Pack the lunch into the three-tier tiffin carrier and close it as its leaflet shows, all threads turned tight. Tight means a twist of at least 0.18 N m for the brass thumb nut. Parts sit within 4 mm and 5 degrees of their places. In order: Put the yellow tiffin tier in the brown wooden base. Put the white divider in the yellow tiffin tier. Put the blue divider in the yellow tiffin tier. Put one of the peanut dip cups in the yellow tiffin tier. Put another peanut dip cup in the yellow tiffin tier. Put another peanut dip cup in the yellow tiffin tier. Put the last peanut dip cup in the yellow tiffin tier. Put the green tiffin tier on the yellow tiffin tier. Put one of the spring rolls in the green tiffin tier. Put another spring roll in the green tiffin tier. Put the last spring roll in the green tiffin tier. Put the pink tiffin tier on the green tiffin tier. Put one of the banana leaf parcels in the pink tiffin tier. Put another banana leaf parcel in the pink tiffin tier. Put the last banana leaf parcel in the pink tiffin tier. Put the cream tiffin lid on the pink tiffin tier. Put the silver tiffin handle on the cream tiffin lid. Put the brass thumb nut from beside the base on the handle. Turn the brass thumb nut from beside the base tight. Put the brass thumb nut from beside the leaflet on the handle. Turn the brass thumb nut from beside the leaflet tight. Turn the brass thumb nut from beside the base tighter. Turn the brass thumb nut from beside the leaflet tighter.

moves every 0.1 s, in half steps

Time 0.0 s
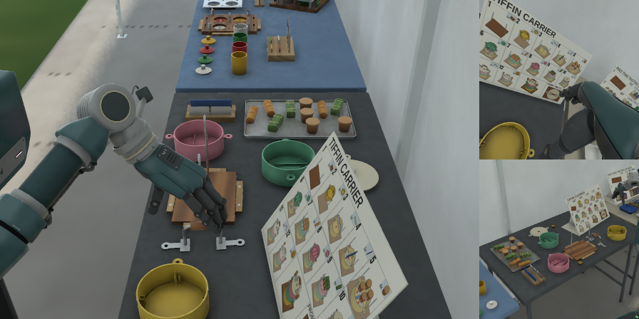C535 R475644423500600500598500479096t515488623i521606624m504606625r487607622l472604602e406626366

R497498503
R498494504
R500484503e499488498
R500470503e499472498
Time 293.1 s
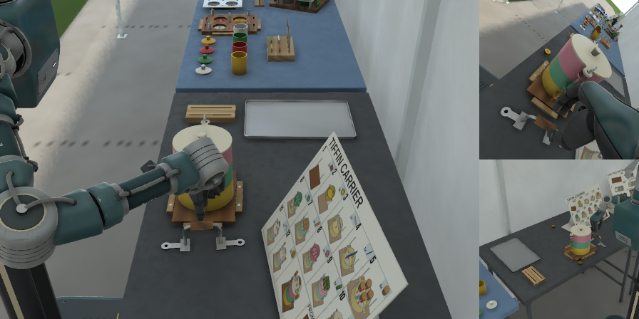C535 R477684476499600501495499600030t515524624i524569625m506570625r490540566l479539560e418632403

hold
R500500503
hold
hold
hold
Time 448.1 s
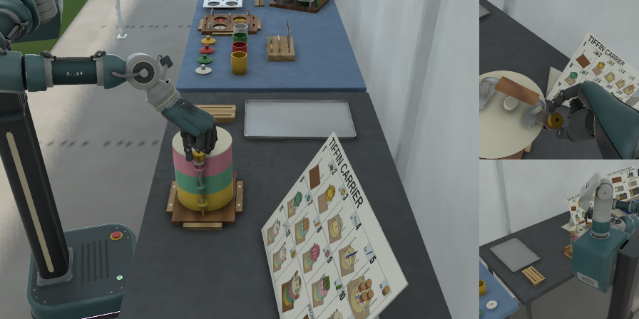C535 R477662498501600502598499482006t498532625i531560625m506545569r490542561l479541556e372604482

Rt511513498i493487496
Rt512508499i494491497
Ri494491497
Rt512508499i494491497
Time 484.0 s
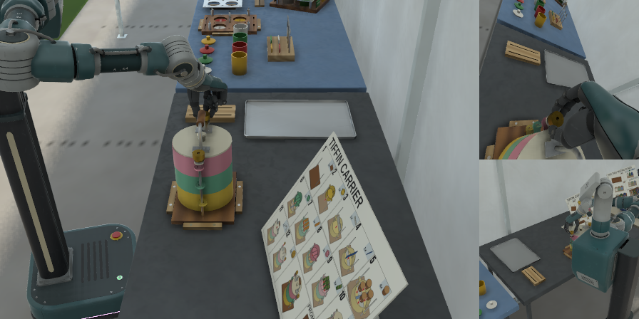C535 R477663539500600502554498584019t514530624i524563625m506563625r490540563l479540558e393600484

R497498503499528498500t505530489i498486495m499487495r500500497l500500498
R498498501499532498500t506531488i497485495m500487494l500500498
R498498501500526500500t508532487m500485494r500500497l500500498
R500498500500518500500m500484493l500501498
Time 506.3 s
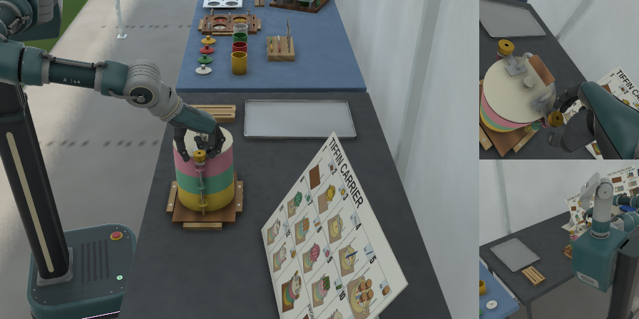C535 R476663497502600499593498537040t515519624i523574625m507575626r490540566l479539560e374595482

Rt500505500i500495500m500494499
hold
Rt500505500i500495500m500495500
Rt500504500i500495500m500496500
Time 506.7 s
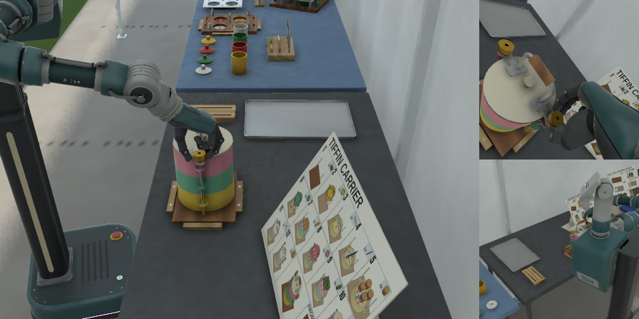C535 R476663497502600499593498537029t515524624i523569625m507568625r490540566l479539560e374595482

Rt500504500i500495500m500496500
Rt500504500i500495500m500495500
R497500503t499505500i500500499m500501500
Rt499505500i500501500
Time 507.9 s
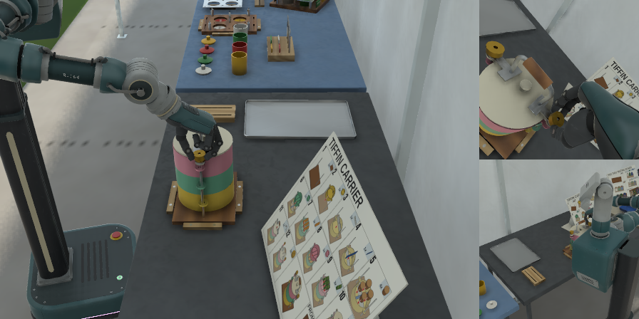C535 R476663497502600499598498522017t512531624i524563625m505564625r490540561l479540555e374594482

R499498498499532498500r500500497l500500498
R499498498500532500500
R499498498500526500500t509529487r499501498l500501498
R499498498498518501500
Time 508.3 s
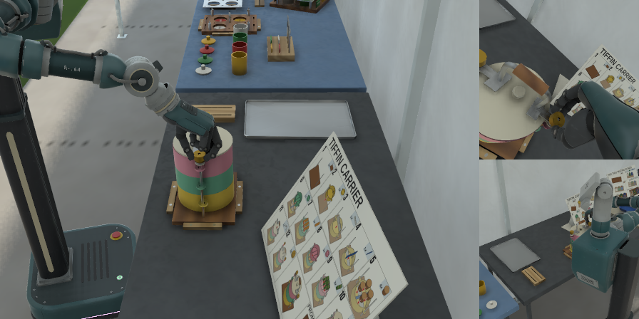C535 R476663498502600499600498502017t510531623i524562625m505564625r490541558l479540553e373592482

R499496498497512500500t512529488m500484493r499501498
R498498501500496500500r500501499l500501499
hold
hold
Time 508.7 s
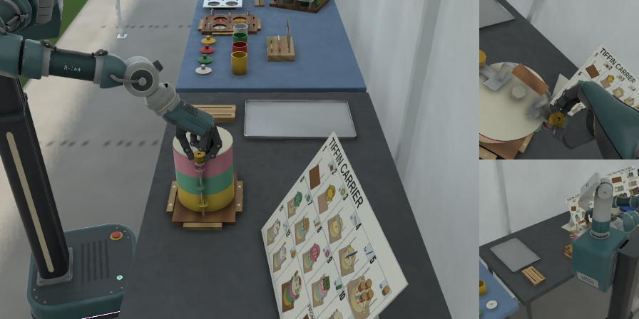C535 R476663497502600499600498503017t511531623i524562625m505564625r490542557l478541551e373592482

Rt512530487r500501499
hold
hold
hold
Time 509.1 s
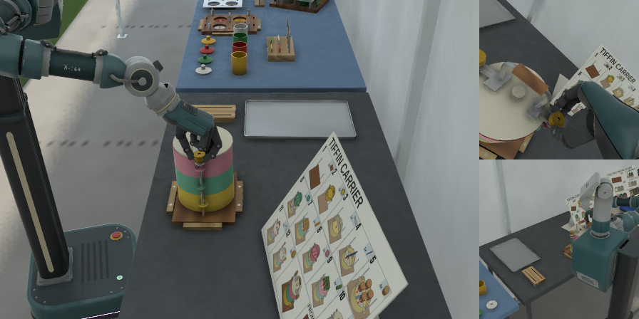C535 R476663497501600499600499503017t512531623i524562625m505564625r490542556l478541551e373592482

R497500503500504500500
R497500503500510500500t512530487i496484494r500501500
R497498503500516500500
R498498501499518498500
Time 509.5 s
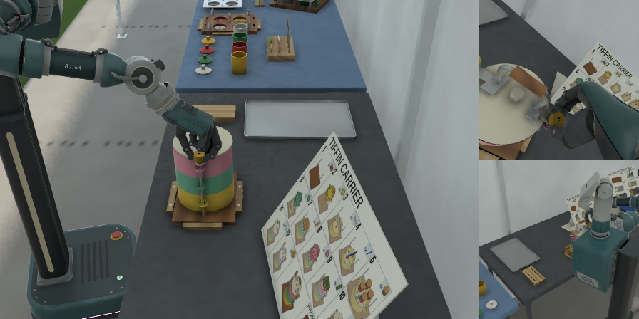C535 R476663498502600499600498496017t512531623i524562625m505564625r490543556l478541551e373592482

R498498501499518498500t514530487
R498498501500518500500
R498498501500516500500
R498498501500512500500
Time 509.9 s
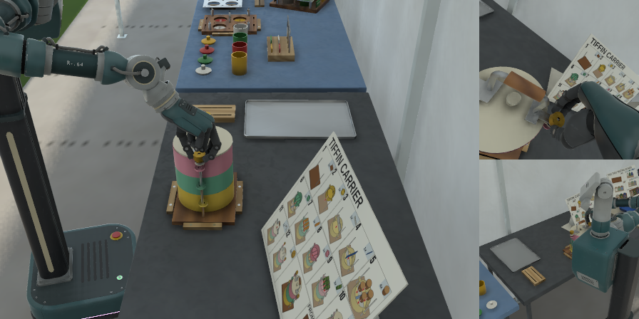C535 R476663498502600499599498485017t512531624i524563625m505564625r490543556l478541551e374592482

R498498501500496500500
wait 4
Rt514531486i497483493
hold
Rt511525490i497486495m500488495
Rt504510497i499495498m500495498
Rt499500500i500501500m500501500
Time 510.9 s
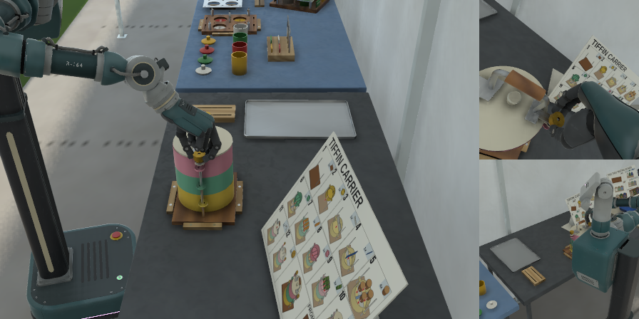C535 R476663498502600499599498489018t514530624i524563625m505564625r490543556l478541551e374592482

Rt500499500m500501500
Rt500499500i500502500m500502500
Rt501498500i499502500m500502500
Rt501495500i499505500m500505500r500500501l500500501
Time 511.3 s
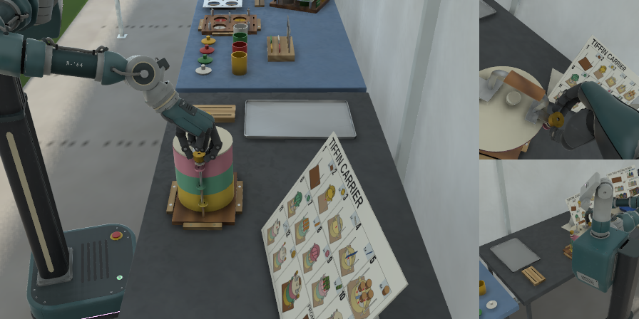C535 R476663497502600499599498488024t513527624i524566625m505567625r490543556l478541551e374592482

R498500504t502490500i499510500m501508500r500498503
Rt502492500i500508500m501506500r500497504l500498505
Rt501496500i500504500r500499505l500499503
Rr500499503l501497504
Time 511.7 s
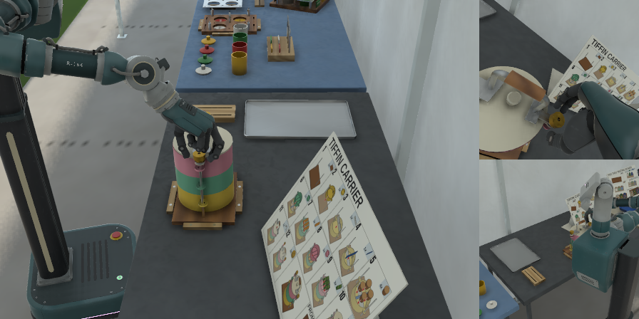C535 R476663498502600499599498488040t515519624i523574625m506573625r490541561l478540555e374592482

Rr500500502l501498503
Rr500500502l501499503
Rr500500502
Rr500500502
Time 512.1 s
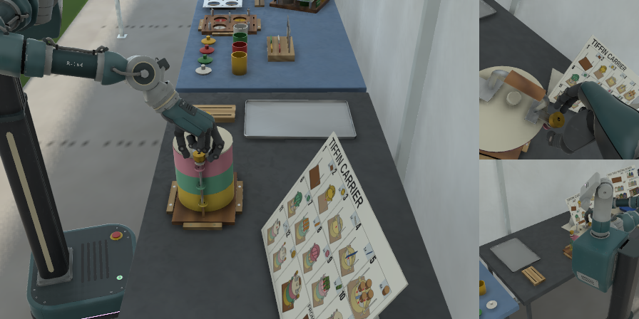C535 R476663498502600499599498488039t514520624i523574625m506573625r490541564l479539558e374592482

Rr500500502l500500501
Rr500500502
Rl500500501
hold
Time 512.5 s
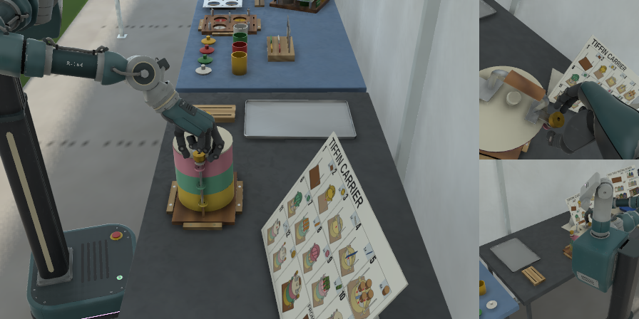C535 R476663498502600499599498488039t514520624i523574625m506573625r490540566l479539559e374592482

hold
hold
hold
hold
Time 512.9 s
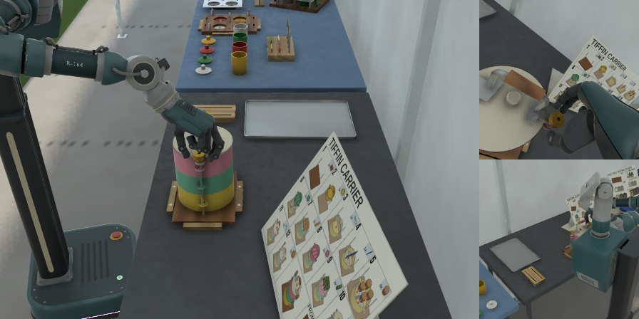C535 R476663498502600499599498488039t514520624i523574625m506573625r490541566l479539559e374592482

hold
hold
hold
hold
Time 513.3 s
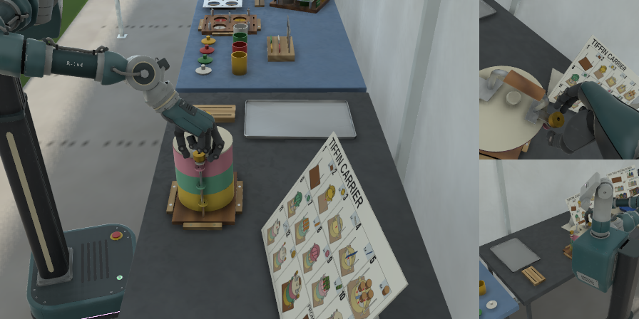C535 R476663498502600499599498488039t514520624i523574625m506573625r490541566l479539559e374592482

hold
hold
hold
hold
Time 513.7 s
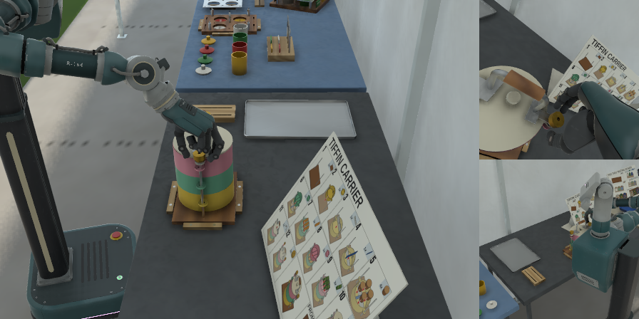C535 R476663498502600499599498488039t514520624i523574625m506573625r490541566l479539559e374592482

hold
hold
hold
hold
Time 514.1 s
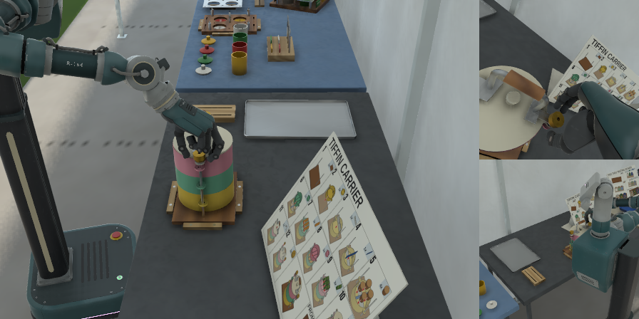C535 R476663498502600499599498488039t514520624i523574625m506573625r490541566l479539559e374592482

hold
hold
hold
hold
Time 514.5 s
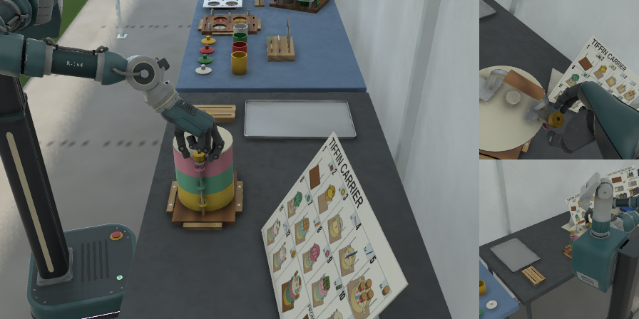C535 R476663498502600499599498488039t514520624i523574625m506573625r490541566l479539559e374592482

hold
hold
hold
hold
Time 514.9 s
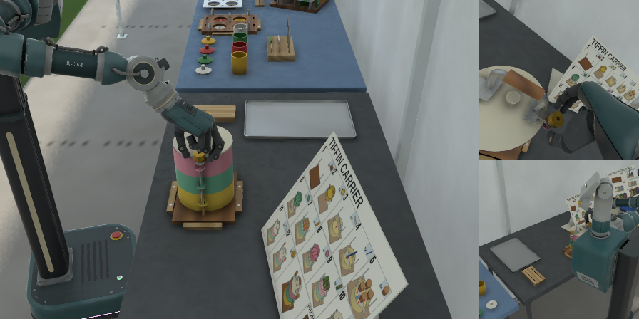C535 R476663498502600499599498488039t514520624i523574625m506573625r490541566l479539559e374592482

hold
hold
hold
hold
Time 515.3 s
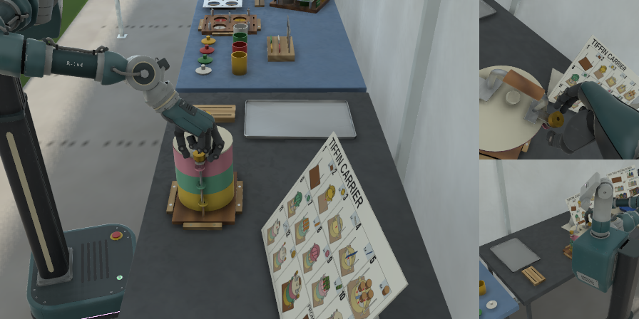C535 R476663498502600499599498488039t514520624i523574625m506573625r490541566l479539559e374592482

hold
hold
hold
hold
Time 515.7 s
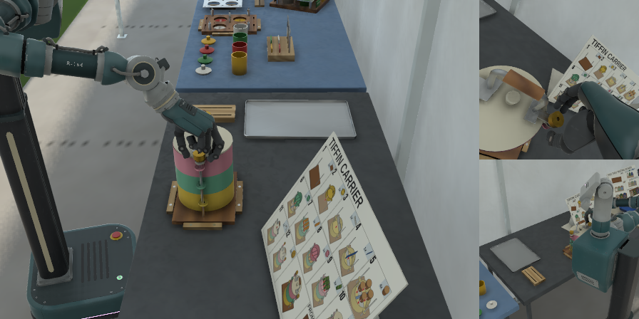C535 R476663498502600499599498488039t514520624i523574625m506573625r490541566l479539559e374592482

hold
hold
hold
hold
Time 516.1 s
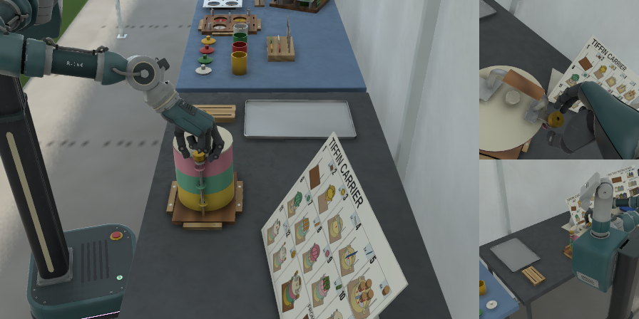C535 R476663498502600499599498488039t514520624i523574625m506573625r490541566l479539559e374592482

hold
hold
hold
hold
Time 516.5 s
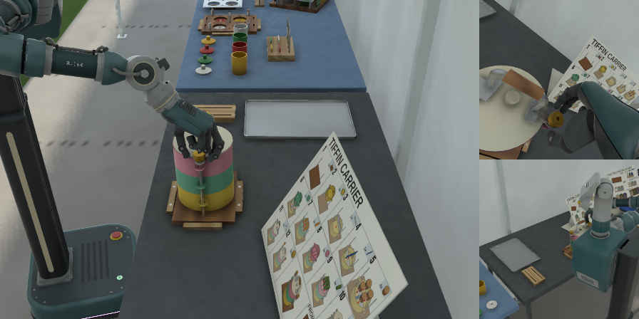C535 R476663498502600499599498488039t514520624i523574625m506573625r490541566l479539559e374592482

hold
hold
hold
hold
